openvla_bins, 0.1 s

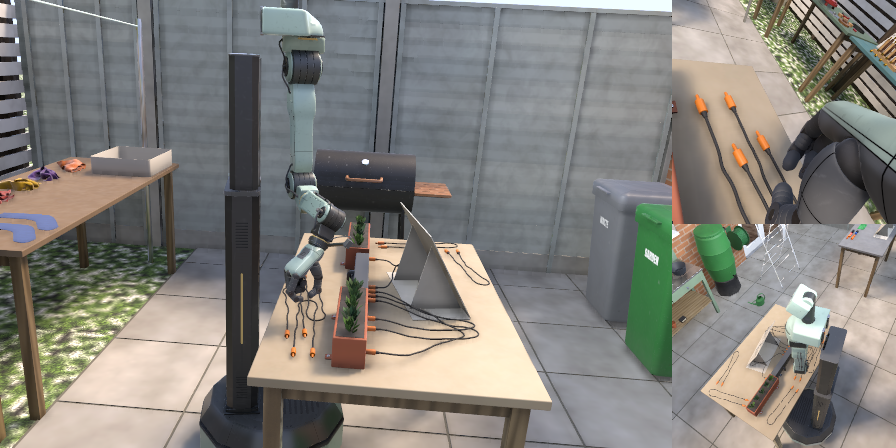R -93 230 1680, 4 96 27, -81 19 -55, 7, tips 22 37 128, 24 75 131, 7 52 89, -13 48 79. Base. Camera 803, 5 -95 -30

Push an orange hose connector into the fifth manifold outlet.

127 138 125 126 149 136 17 128 128 128 128 128 128 128 128 128 128 128 128 128 128 128
